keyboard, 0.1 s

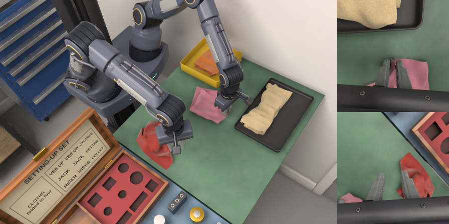R -68 929 477, 0 100 0, -98 0 -20, 30. L 130 1078 702, -3 100 -4, -73 -5 -69, 11. Camera 1091, -9 83 55, 99 10 0

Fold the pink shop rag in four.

L> x1
